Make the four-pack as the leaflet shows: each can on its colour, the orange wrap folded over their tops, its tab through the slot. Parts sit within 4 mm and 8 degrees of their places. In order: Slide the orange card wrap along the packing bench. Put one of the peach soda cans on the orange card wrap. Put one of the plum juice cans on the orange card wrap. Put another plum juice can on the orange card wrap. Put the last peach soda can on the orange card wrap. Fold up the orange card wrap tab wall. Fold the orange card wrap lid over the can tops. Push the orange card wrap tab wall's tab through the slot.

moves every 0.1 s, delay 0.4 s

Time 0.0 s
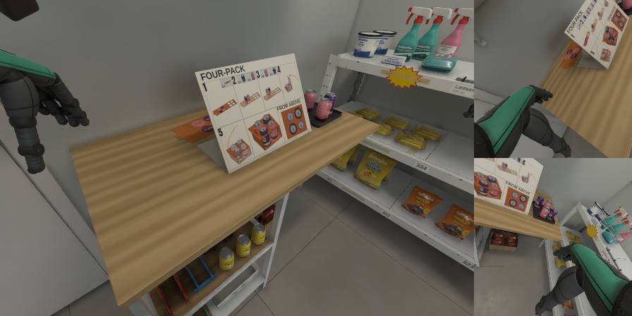C538 R633552348500600500487500599096t515488623i521606624m504606625r487607622l472604602e619541253 L431541313500600500513500401096t515512623i521394624m504394625r487393622l472396602e372531243

hold
B502496499
B507487498
B514474496
B521461495
L506500504 B526451493
B529446492
B530446492
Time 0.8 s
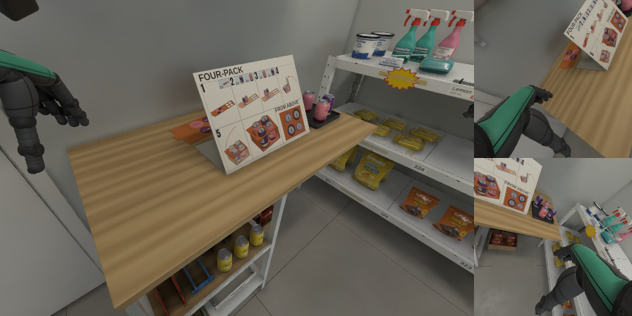C538 R634551348501600500487500599096t515488623i521606624m504606625r487607622l472604602e620541254 L431541313501600501513500401096t515512623i521394624m504394625r487393622l472396602e373532244

B528449493
B524456493
B518466494
B512478496
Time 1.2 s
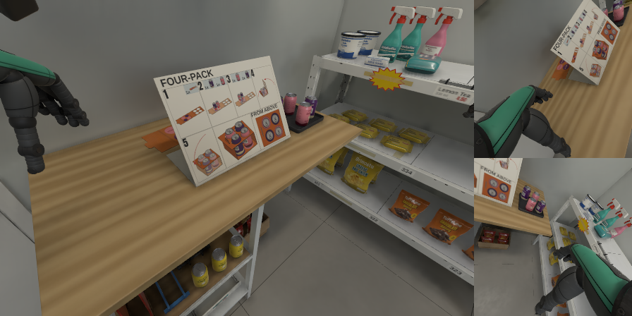C538 R633552348500600499487501599096t515488623i521606624m504606625r487607622l472604602e615541251 L431541313500600500513500401096t515512623i521394624m504394625r487393622l472396602e368531240

hold
hold
hold
hold
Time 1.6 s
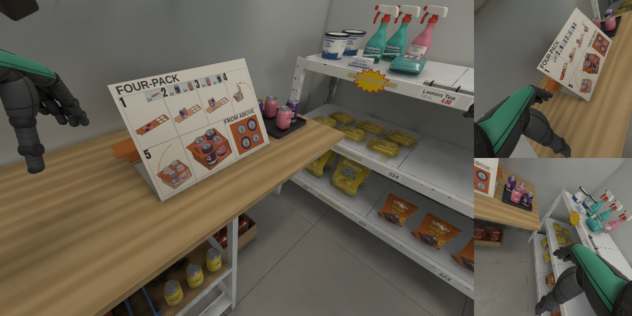C538 R633553348500600499487501599096t515488623i521606624m504606625r487607622l472604602e616541251 L431541313500600500513500401096t515512623i521394624m504394625r487393622l472396602e369531241

hold
hold
R501500500
hold
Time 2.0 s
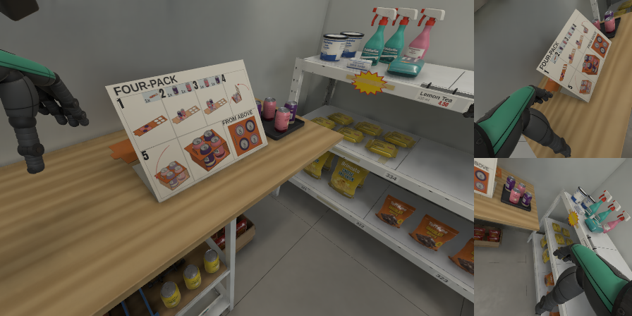C538 R633551348500600500487500599096t515488623i521606624m504606625r487607622l472604602e619541253 L431541313501600500513500401096t515512623i521394624m504394625r487393622l472396602e372531243

hold
hold
hold
Lm500502500
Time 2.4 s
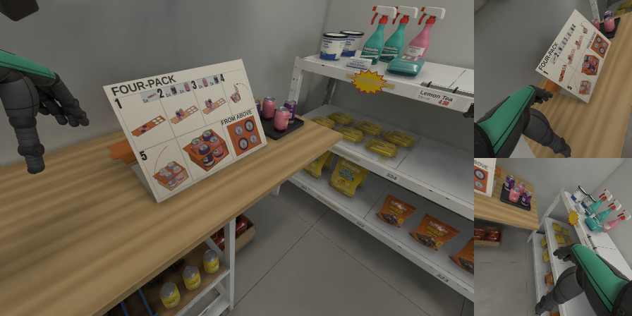C538 R633552348500600499487501599096t515488623i521606624m504606625r487607622l472604602e618541252 L431541313500600500513500401096t515512623i521394624m504394625r487393622l472396602e371531243

Li498500500m500519499r500511501l500502501
Li496500500m500544485r500542494l502524507
Li495500500m501555462r502564467l506554496
Lm502541456r503551448l507561468
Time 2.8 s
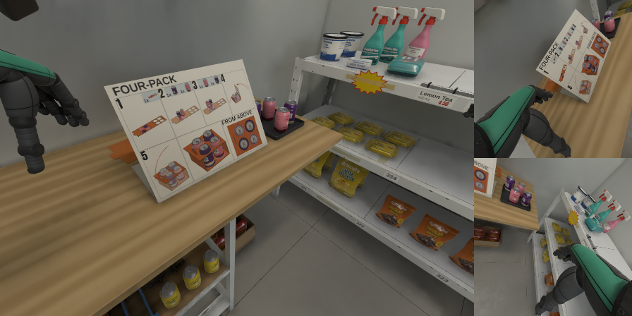C538 R633552348500600500487500599096t515488623i521606624m504606625r487607622l472604602e619541253 L431541313500600500513500401096t515512623i521394624m504394625r487393622l472396602e372531243

Li498500500m502518469l504538454
Lm501504487l502511463
Lm500501494l500500483
Li500501500m500500495r500499495l501500494
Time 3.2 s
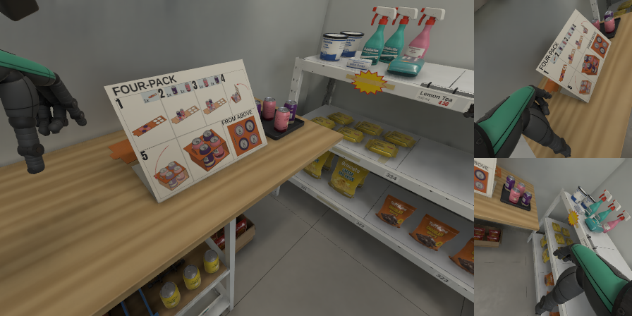C538 R633552348500600500487500599096t515488623i521606624m504606625r487607622l472604602e619541253 L431541313501600500513500401076t515512623i517395624m505447600r488450603l476437606e372531243

L495503505500499500500t500494501i500506501l500500498
L487507514500496500500t500489501i500511501
L478512524500493499500t500488501i500514498r500500499
L471516532501491499500t500489499i500514492
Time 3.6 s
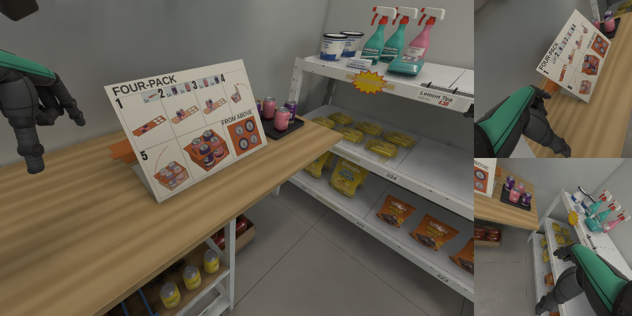C538 R633552348500600500487500599096t515488623i521606624m504606625r487607622l472604602e619541253 L431541313500600500513500401072t515512623i515395624m506456577r490460570l479461561e372531243

L467518536501490499500t500489494i500514485
L466519537501490499500t500487486
L467519538502490499500t501490484
L467518538502490499500t500492494i500503498
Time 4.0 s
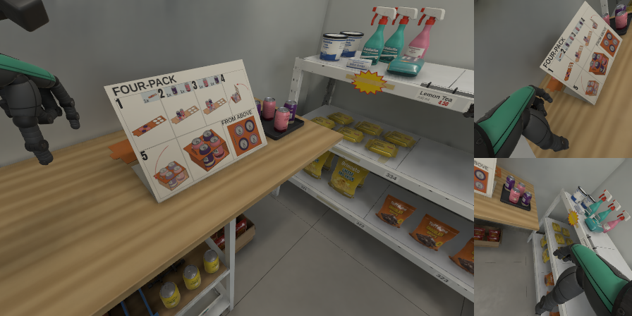C538 R633552348500600500487500599096t515488623i521606624m504606625r487607622l472604602e619541253 L425545320501600500519500402053t515501624i516410624m506456574r490459566l479461560e371533243

L467519537502490499500t500491501i502511494m500500498r500500497l500499498
L466519537501490499500t500500498i500500499m500501500r500501500l501500500e506503512
L466519538501490499500t500495495i500503498m500500499r500500499l500500499
L466517538502490499500t500504495i499494501m500500501r500500501l500500501
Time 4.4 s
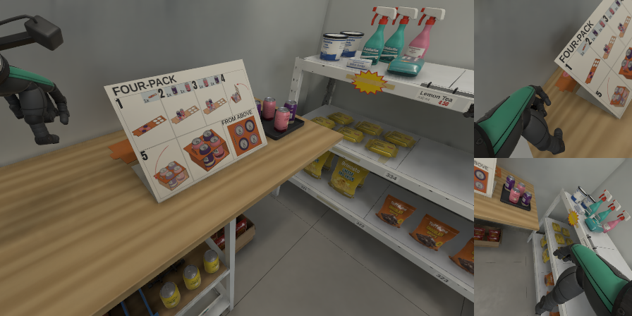C538 R633552348500600500487500599096t515488623i521606624m504606625r487607622l472604602e619541253 L411552336503600502533500406032t516486610i516421610m506456574r490459566l479461560e372536245

L467519538502489499500l500500501
L467519538502489499500
L469520538502490499500
L472523538502490500500
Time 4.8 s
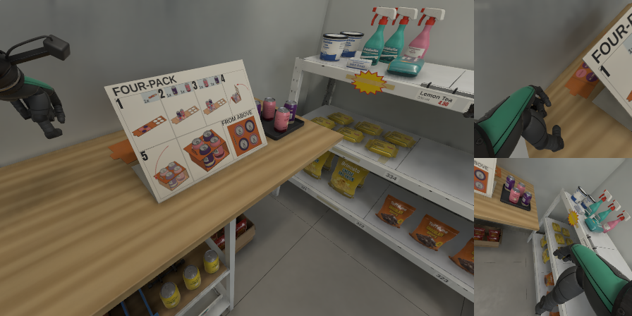C538 R633552348500600500487500599096t515488623i521606624m504606625r487607622l472604602e619541253 L397560351505600503546500411024t516480608i516426607m506456573r490460565l479461559e375538251

L483528538502490500500
L497535536502491500500
L510537529501493500500
L519535521501495500500e523507518
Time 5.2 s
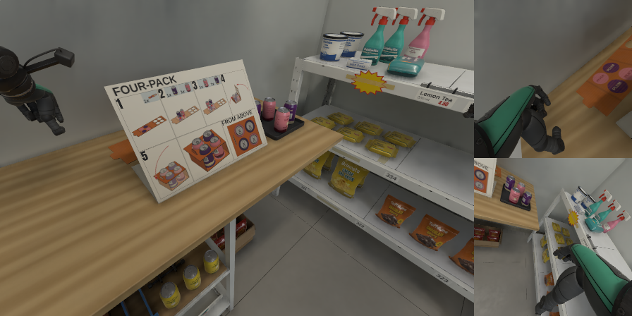C538 R633552348500600500487500599096t515488623i521606624m504606625r487607622l472604602e619541253 L384569367507600505558500419030t516484607i516422607m506456574r490460566l479461560e381540260

L523530516501497500500
L524528513501497500500
L522525511501498500500
L518521509501498500500
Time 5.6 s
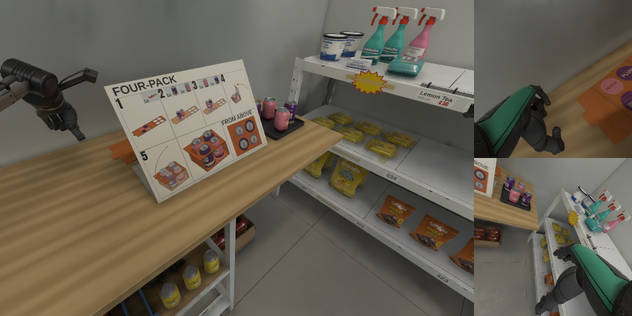C538 R633552348500600500487501599096t515488623i521606624m504606625r487607622l472604602e619541253 L383583380507600506567500426030t516484607i516422607m506456574r490460566l479461560e393543272

L511513506
L505505503
hold
hold
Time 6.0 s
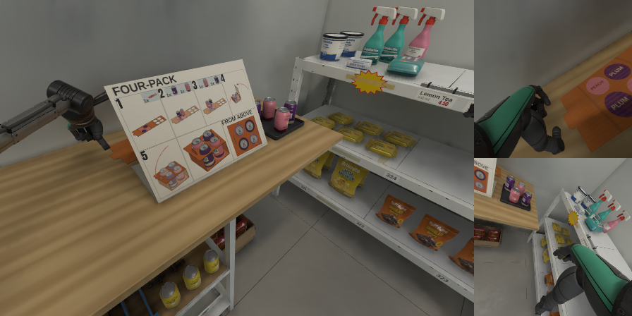C538 R633552348500600500487500599096t515488623i521606624m504606625r487607622l472604602e619541253 L392594385507599507570501429030t516484607i516422607m506456574r490460566l479461560e401546277

hold
L500502500
L501510500500499500500
L502519500500497500500
L501523500500497500500
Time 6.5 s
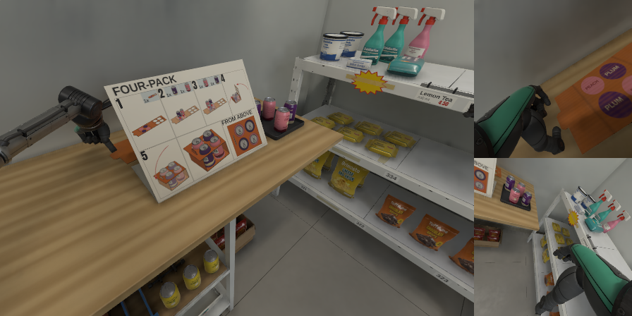C538 R633552348500600500487500599096t515488623i521606624m504606625r487607622l472604602e619541253 L395596387507599508571501429030t516484607i516422607m506456574r490460566l479461560e404548279

L500521500500497499500
L500517499
L500512499
L500506500
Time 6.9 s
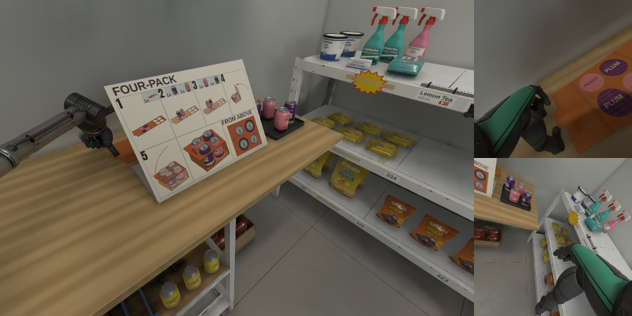C538 R633552348500600500487500599096t515488623i521606624m504606625r487607622l472604602e619541253 L395602387507599508572501431030t516484607i516422607m506456574r490460566l479461560e406549280

hold
hold
hold
Lt500498500i500503500
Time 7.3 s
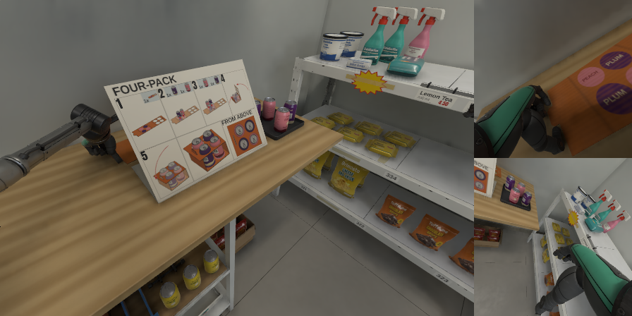C538 R633552348500600500487500599096t515488623i521606624m504606625r487607622l472604602e619541253 L395607387507599508574500432030t516484607i516422607m506456574r490460566l479461560e408552280

Lt501495500i501505500
hold
Lt501495500i501505500
Lt501496500i501505500
L499504500i500505500
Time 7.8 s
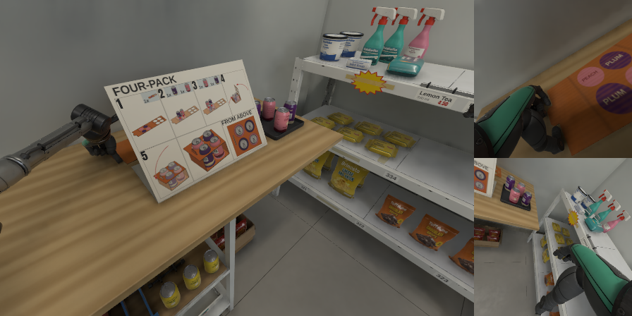C538 R633552348500600500487500599096t515488623i521606624m504606625r487607622l472604602e619541253 L395607387508599508574500432030t516484607i516422607m506456574r490460566l479461560e408552281

Lt500501500i500501500
Lt500498500i500503499m500500499r500500499l500500499
Lt500495499i501505498m500500497r500500497l501500497
Lt500494499
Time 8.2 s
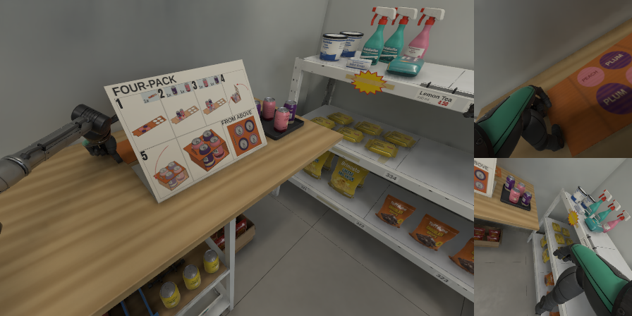C538 R633552348500600500487500599096t515488623i521606624m504606625r487607622l472604602e619541253 L395608387507599508574500432023t516480606i517428608m506456574r490460566l479461560e408552281

L499503500t500494499i501507498m500500497r500500497l501500497
L499500500m500500497r500500497l501500497
L499497500m500500497
L499495500m500500497r500500497l500500498
L500493500t500495498i501506498m500500497r500500497l500500498
Lt500497499i500504499m500500497
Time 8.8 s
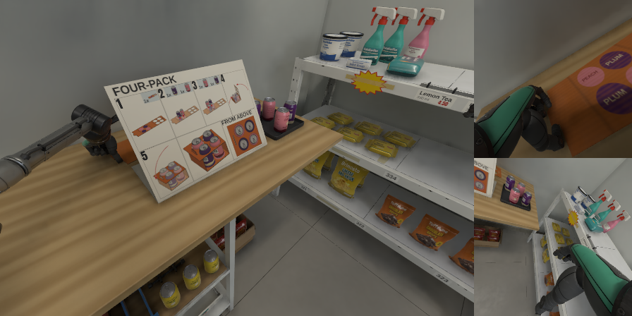C538 R633552348500600500487500599096t515488623i521606624m504606625r487607622l472604602e619541253 L395608387507599508574500432023t517480606i517428607m506456571r490460563l479461557e408552281

Lt500498499i500503499m500499498r499499499l500499499
Lr499498500
Lm500500501
L498500499l500499501
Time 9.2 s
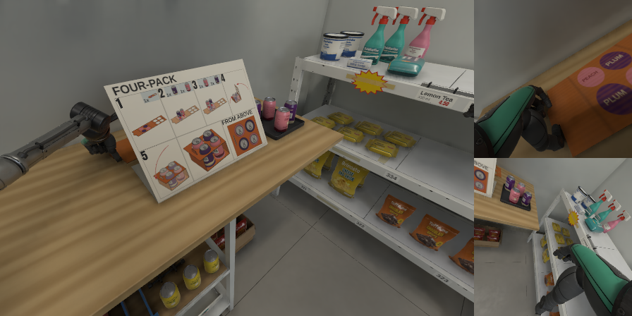C538 R633552348500600499487501599096t515488623i521606624m504606625r487607622l472604602e619541253 L395606387507599508574500432023t516480607i517428608m506456567r491460559l479461554e408551280

L491499492
L483499484
L473499476500501500500i501504499
L468500471e461500472
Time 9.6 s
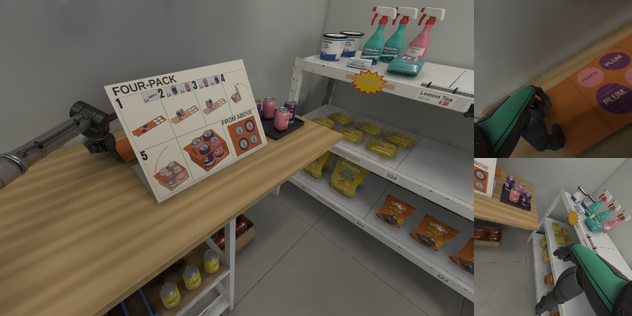C538 R633552348500600500487500599096t515488623i521606624m504606625r487607622l472604602e619541253 L395606387507599508574500432023t516480607i517428608m506455565r490459559l479460553e408551280

L465500469500501500500
L465500468500501500500
L465499467499502500500
L464499468
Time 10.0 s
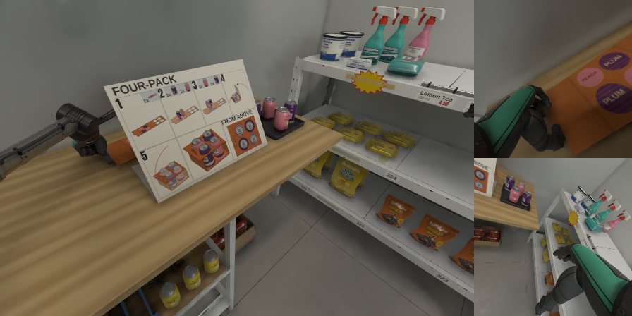C538 R633552348500600499487501599096t515488623i521606624m504606625r487607622l472604602e619541253 L390605383507599508574500432023t517480607i517428608m506456566r490458559l478459554e398553274

L464500468
L464499468500501500500
L465499468
L465499468500502500500
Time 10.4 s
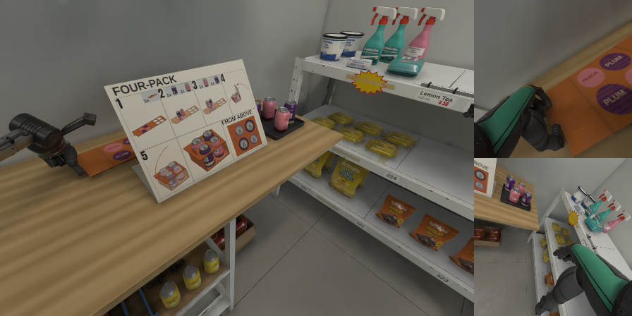C538 R633552348500600500487500599096t515488623i521606624m504606625r487607622l472604602e619541253 L374605368507599508572501431023t517480607i517428608m506456566r490458559l478459554e384552261

L465499468
L464500467
L464500468500501499500
L464500468
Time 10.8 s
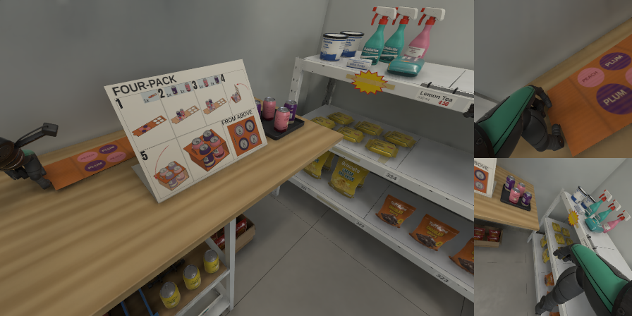C538 R633552348500600500487500599096t515488623i521606624m504606625r487607622l472604602e619541253 L359606355507599508571501430023t517480607i517428608m506456566r490458559l478459554e375551248

L464500468500502500500
L465499468500502500500
L465499467500502500500
L466499467500503500500
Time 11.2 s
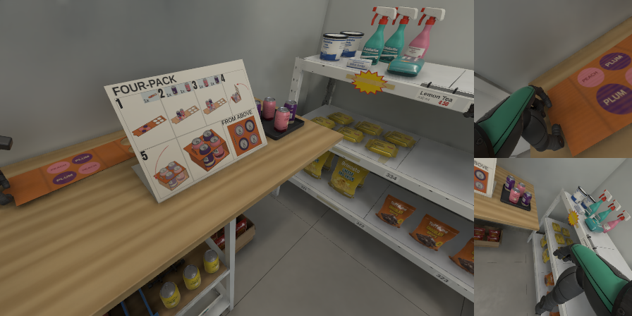C538 R633552348500600500487500599096t515488623i521606624m504606625r487607622l472604602e619541253 L345606342507599508570500428023t517480607i517428608m506456566r490458559l478459554e370548235

L465499466500503500500
L466499466499503500500
L468499465500504500500
L473500464500506500500
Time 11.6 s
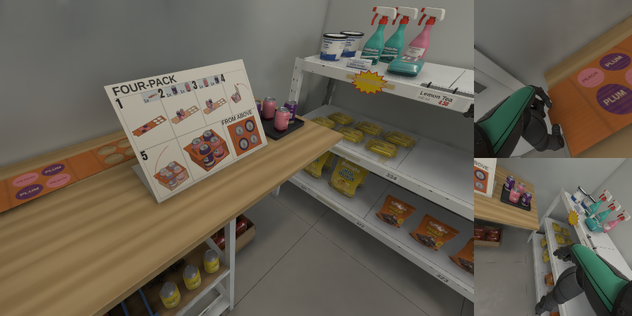C538 R633552348500600500487500599096t515488623i521606624m504606625r487607622l472604602e619541253 L332606330508599508568500427023t517480607i517428608m506456566r490458559l478459554e367544225

L486500463500508500500
L501499465500510500500
L514499469500511500500
L521499474500511500500t499498499e503484473
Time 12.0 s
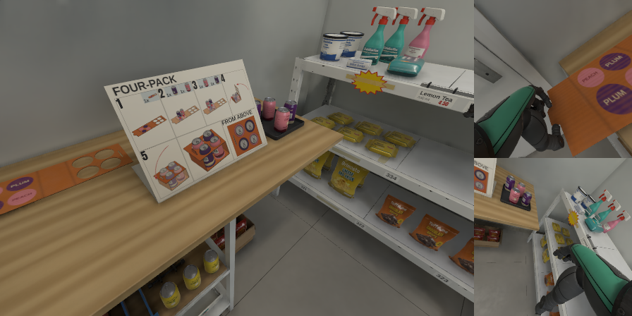C538 R633552348500600500487500599096t515488623i521606624m504606625r487607622l472604602e619541253 L316606314508599507564500423023t517480607i517428608m506456566r490458559l478459554e366541218

L526500478499511500500t499497498i501505498m500500499l500500499
L527500482499511499500t499496498m500500498r500499499
L528501484499511499500i500506498m500499498r500499498l500500498
L528500487500511499500t500495498i501507497m500499498r500499498l500499498
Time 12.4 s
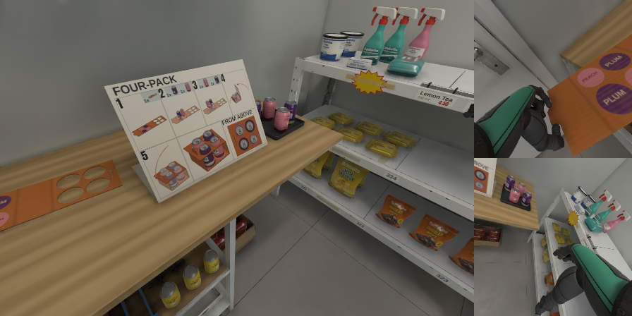C538 R633552348500600500487500599096t515488623i521606624m504606625r487607622l472604602e619541253 L315606300508599506553501415023t517480607i517428608m506456566r490458559l478459554e367533208

L529500490500511499500
L529499492500511499500m500500499r500500499
L526499494500510499500t499496499i500506498
L520500496500508500500
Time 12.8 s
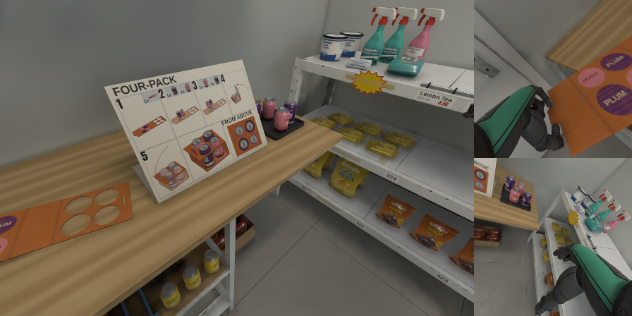C538 R633552348500600500487500599096t515488623i521606624m504606625r487607622l472604602e619541253 L325606292509600504540500408023t516480607i517428608m506456565r490458558l478459552e369528198

L512500498t499497499i500505499
Lt500498499i501504499m500500501r500500501l501501501
Lm500501502l501501502
L500500500500500499500m500501503r500501502
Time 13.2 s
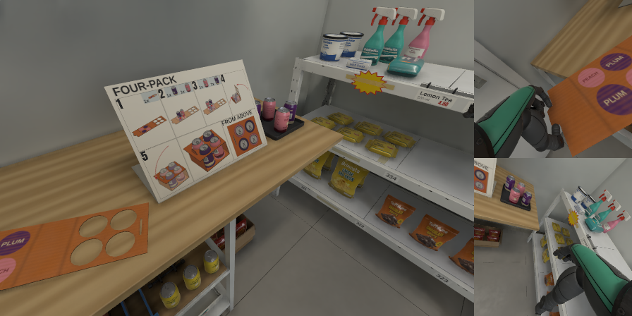C538 R633552348500600500487500599096t515488623i521606624m504606625r487607622l472604602e619541253 L337606288510599503525500403023t516480607i517428608m506455563r490457556l478458551e371525193

L500500500t499498499
hold
hold
L511500503
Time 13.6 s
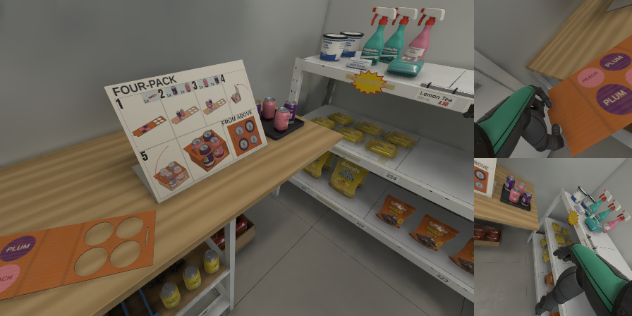C538 R633552348500600500487500599096t515488623i521606624m504606625r487607622l472604602e619541253 L340606287510600503522500402023t516480607i517428608m506455564r490457557l478459551e371525192

L523500506
L535499508
L540499510
L544500511
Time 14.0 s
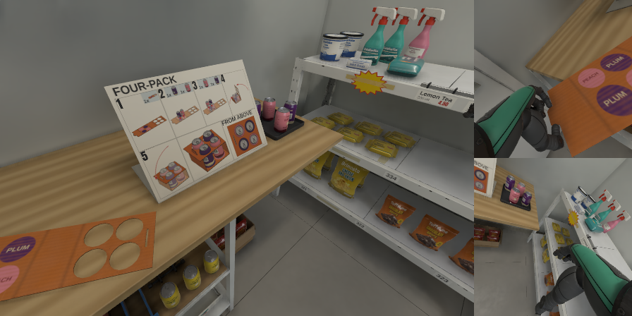C538 R633552348500600500487500599096t515488623i521606624m504606625r487607622l472604602e619541253 L340606287510599503522500402023t516480607i517428608m506456566r490458558l478459553e371525192

L545500511i500505498
L545500511t500497498m500500499
L545500511m500499498r500499499l500500499
L545500511500499500500t500498499i501504499m500500499
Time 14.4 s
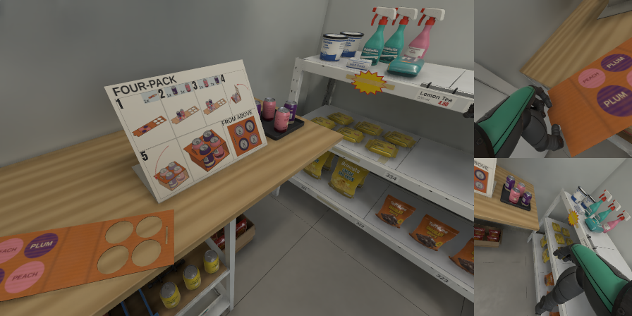C538 R633552348500600500487500599096t515488623i521606624m504606625r487607622l472604602e619541253 L353606291510599503522500402023t516480607i517428608m506456566r490458558l478459553e372521192

L545500510500498500500i501505498e496512507
L545500509500497500500t500497499e495516508
L545500508500496499500t500496499i501506498m500499499r500500499
L545499507500496500500t500495498i501507498m500499498l500499499
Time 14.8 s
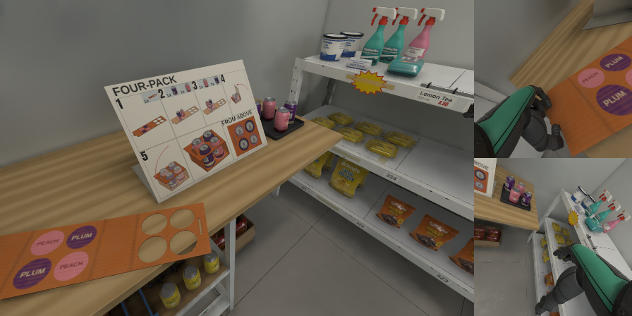C538 R633552348500600500487500599096t515488623i521606624m504606625r487607622l472604602e619541253 L371606295510599502522500402023t516480607i517428608m506456565r490458558l478459553e371519194

L545500507500496500500
L545500507500496500500r500499499
L545500508500495500500
L545500508500494500500
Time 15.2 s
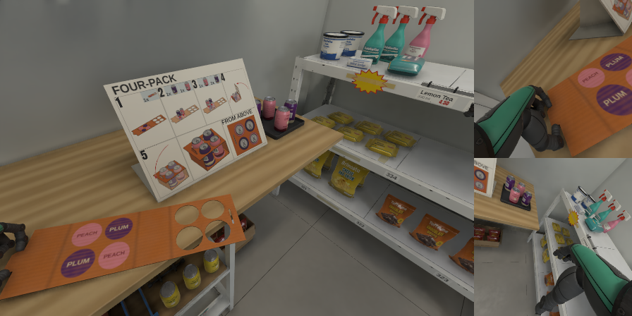C538 R633551347500600500487500599096t515488623i521606624m504606625r487607622l472604602e619541253 L390605299510599503525500403023t516480607i517428608m506456565r490457557l478459552e370524198

L544500507500493500500
L542500506500491500500
L538500506500490500500
L535500506500490500500e510531542
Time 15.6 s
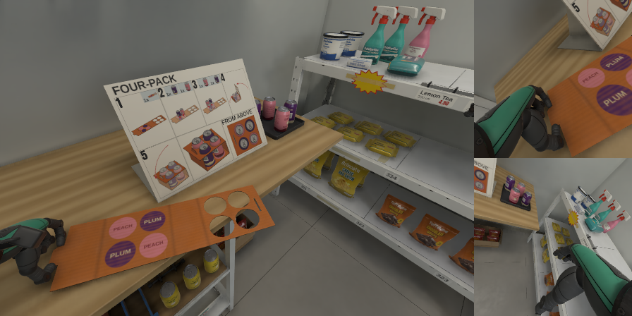C538 R633551348500600500487500599096t515488623i521606624m504606625r487607622l472604602e619541253 L406605301510599503530500405023t516480607i517428608m506455563r490457556l478458551e367533207

L532500507500490500500
L529501507500490500500
L525502507500490500500t500497499i501505498
L519503507500491500500t500499499i500504499m500500501r500501500l501500501
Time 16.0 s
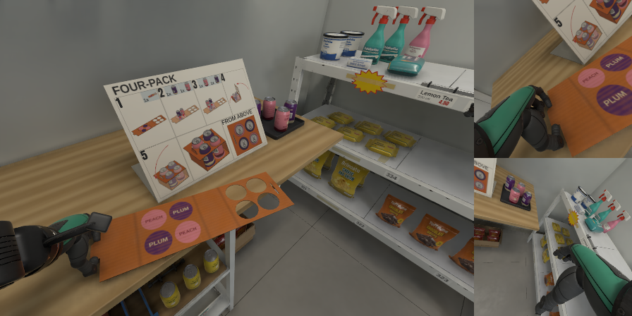C538 R633551347500600500487500599096t515488623i521606624m504606625r487607622l472604602e619541253 L426605305509599505543500410023t516480607i517428608m506455563r490457556l478458551e367547223

L513504506500493500500m500501502r500501502l501501502
L507504504500496500500
Lm500501502
hold
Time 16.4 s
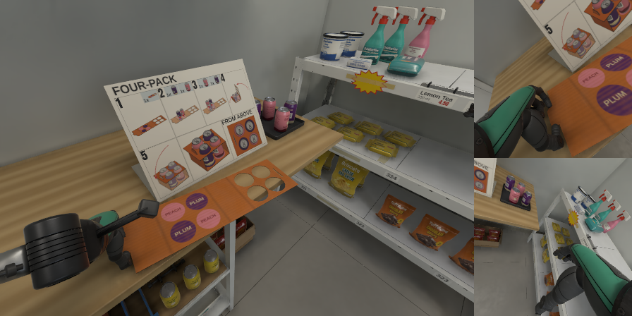C538 R633552348500600500487501599096t515488623i521606624m504606625r487607622l472604602e619541253 L438606308509599506555500417023t516480607i517428608m506455563r490457556l478458551e374558239

hold
Li500502499
Lt499500500i500501500m500500499
L500500500500499500500t500501500i500499500
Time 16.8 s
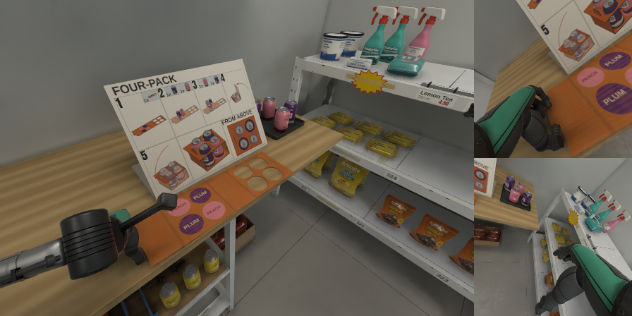C538 R633552348500600500487501599096t515488623i521606624m504606625r487607622l472604602e619541253 L442607309508599507561500421023t516480607i517428608m506456565r490458558l479459553e378563245

Lt500502500i500498500
Lt500503500i500497500
Lt499506502i499493501m500500504r500500502l500500502
Lt499504502m500500506r500500503l500500503
Lm500500506r500502506l500501503
Lm500500505l500500503
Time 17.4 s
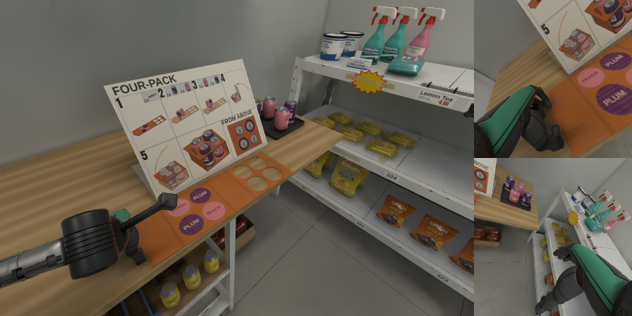C538 R633552348500600500487500599096t515488623i521606624m504606625r487607622l472604602e619541253 L442607309508599507562500421024t516481607i517427608m506456565r490458558l479459553e378563245

Ll500500502
L498494499500501500500t499503503i499497504m500500502r500500502l500500502
L496484498t500504504m500500501
L491472500499504501500
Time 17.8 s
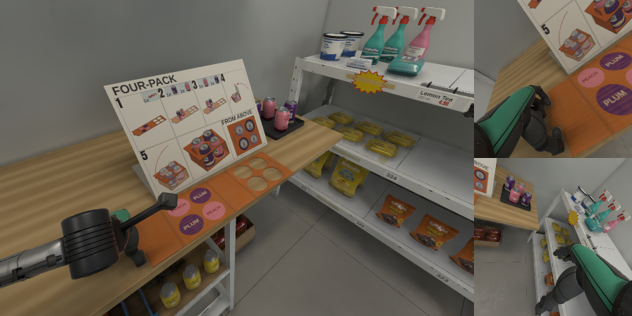C538 R633552348500600500487500599096t515488623i521606624m504606625r487607622l472604602e619541253 L442607310508599507562500421032t515485608i516421609m506456571r490458562l478460556e378563245

L484463504499508502500i500500501
L478456508499511503500l501501501
L475453510499513503500
L475453510498514503500e487471483
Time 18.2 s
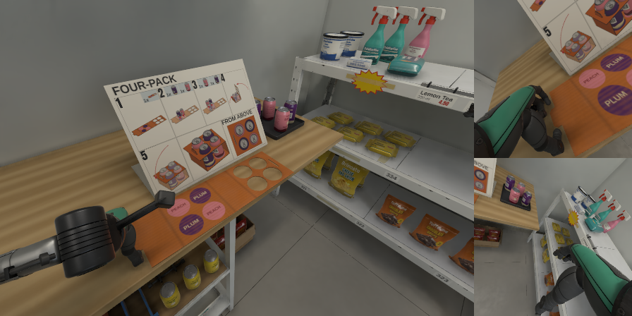C538 R633552348500600499487501599096t515488623i521606624m504606625r487607622l472604602e619541253 L441604309508599507561500421036t515488611i515418612m506457574r490460565l478460558e377561244

L474453511498514503500
L475453511498514503500
L476455511499514502500
L478460509499512502500
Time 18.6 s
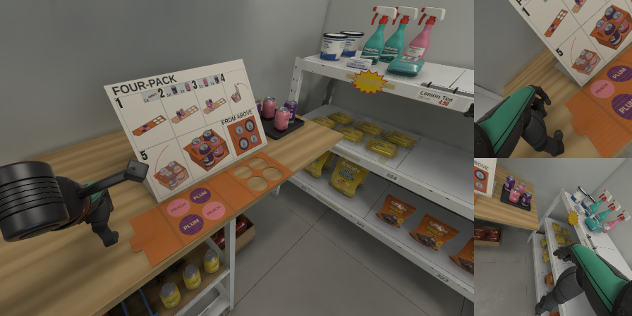C538 R633551348500600500487500599096t515488623i521606624m504606625r487607622l472604602e619541253 L433587312505600504549501413037t515489612i515418613m506457574r490459566l479461559e372552239

L483469507499509502500
L490481504499506501500
L496492502
hold
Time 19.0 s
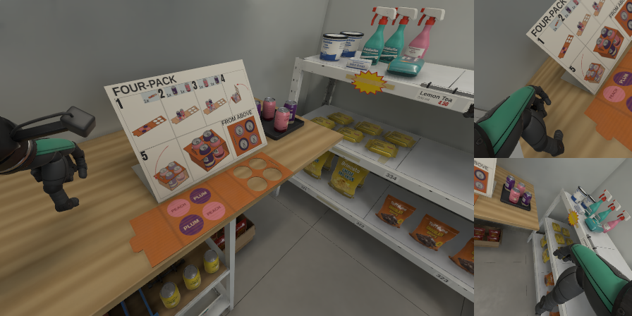C538 R633552348500600500487500599096t515488623i521606624m504606625r487607622l472604602e619541253 L423568316502600501530500405037t515489612i515418613m506457574r490459566l479461559e369543234

hold
B500498502
B500494510
B501487521
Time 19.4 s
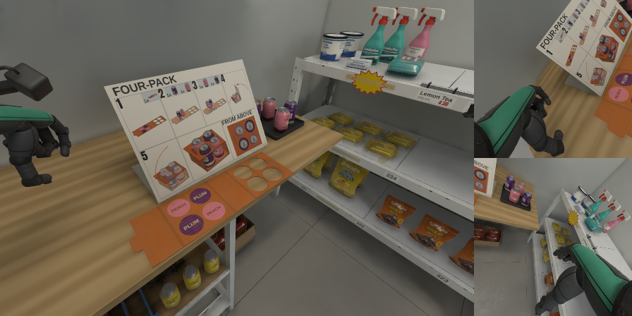C538 R633552348500600500487500599096t515488623i521606624m504606625r487607622l472604602e619541253 L418559318500600499521499402037t515489612i515418613m506457574r490459566l479461559e369541234

L501499500 B501479533
B502472543
B503466553
B504460562
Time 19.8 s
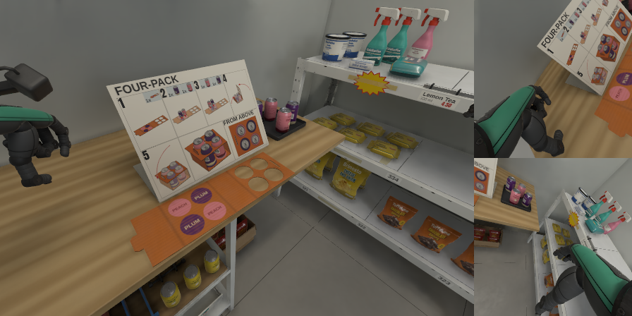C538 R633551348500600500487500599096t515488623i521606624m504606625r487607622l472604602e619541253 L418560318501600500521500402037t515489612i515418613m506457574r490459566l479461559e369541234

B504456569
L501500501 B504453575
B505450579
B506448582
